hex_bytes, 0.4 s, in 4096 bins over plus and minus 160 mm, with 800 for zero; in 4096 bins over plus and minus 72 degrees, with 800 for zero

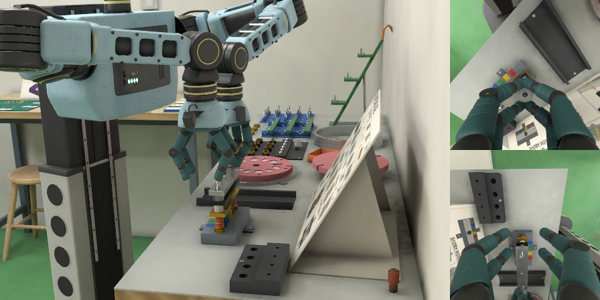R -49 312 1041, 0 100 0, -98 0 22, 45, tips 19 -31 131, 19 30 131, -19 30 131, -19 -30 131. L 1 345 1226, 0 100 0, 82 0 58, 0, tips 19 3 130, 19 -6 130, -19 -3 129, -19 3 129. Base. Camera 1302, -1 25 97, 100 4 0

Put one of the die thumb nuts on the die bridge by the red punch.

8038018018008008009978008008008008008008008008008008008007FC80680E800800800FFF800800800800800800800800800800800800800800800
